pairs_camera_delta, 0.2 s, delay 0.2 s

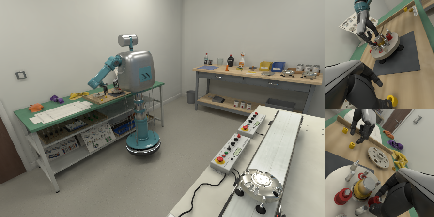R -637 -294 2350, 5 91 41, -95 17 -28, 7, tips 15 31 125, 15 63 126, 6 44 67. L -718 -193 2146, 5 91 41, -2 41 -91, 21, tips 15 -22 124, 16 -72 125, 6 -44 74. Base. Camera 739, -4 -91 -41

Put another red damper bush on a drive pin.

R: rotation rx=+0.1 ry=+0.0 rz=+0.0 grip=+4 thumb thumb_x=+0 thumb_y=-3 thumb_z=+0 index index_x=+0 index_y=+3 index_z=+0 middle middle_x=+0 middle_y=+0 middle_z=+1 | L: position x=+0 y=+0 z=+0 grip=-1 thumb thumb_x=+0 thumb_y=+0 thumb_z=+0 index index_x=+0 index_y=+0 index_z=+0 middle middle_x=-1 middle_y=+0 middle_z=-1
